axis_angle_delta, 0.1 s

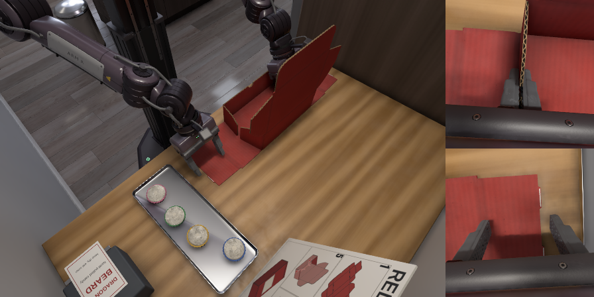R 431 -165 822, 34 6 -94, 0 -100 -7, 75. L 436 191 821, 50 0 -87, 0 -100 0, 2. Base. Camera 744 -379 1448, -42 36 -84, 69 72 -4

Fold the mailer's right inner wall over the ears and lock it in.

right position: 0.1 0.3 -0.6; rotation: 0.78 0.34 -0.53 0.1
left position: -0.3 -0.1 -1.0; rotation: 0.03 0.17 -0.99 0.2; gripper: 0.0
base: 0.0 0.0 0.0
